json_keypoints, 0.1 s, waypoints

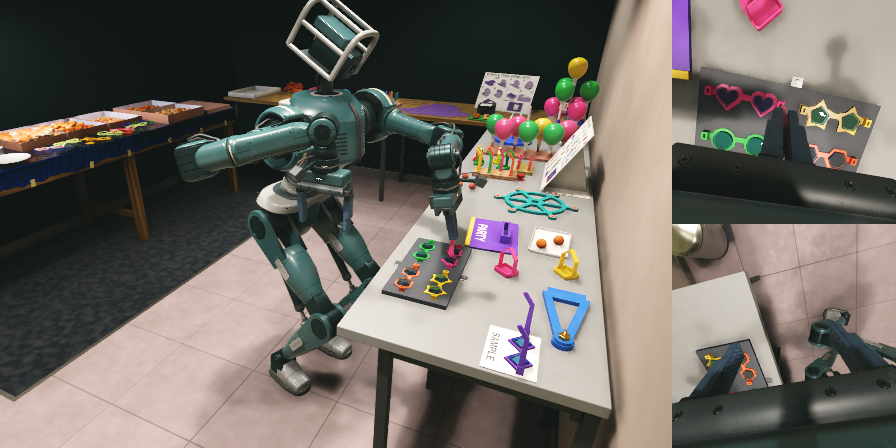R 356 -386 920, 0 0 -100, -97 -24 0, 100. L 529 -72 823, 24 7 -97, 24 -97 -1, 5. Base. Camera 976 -1097 1349, -58 70 -42, 77 64 1
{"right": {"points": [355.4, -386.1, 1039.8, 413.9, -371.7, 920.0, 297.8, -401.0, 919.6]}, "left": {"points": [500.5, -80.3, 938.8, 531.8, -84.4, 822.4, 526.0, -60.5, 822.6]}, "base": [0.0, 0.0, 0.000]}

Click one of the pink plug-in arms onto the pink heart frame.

{"right": {"points": [355.1, -385.9, 1040.7, 413.8, -371.3, 921.0, 297.9, -401.6, 920.4]}, "left": {"points": [500.1, -78.9, 930.0, 530.9, -81.1, 813.6, 526.1, -61.3, 813.8]}, "base": [0.2, -0.4, 0.000]}
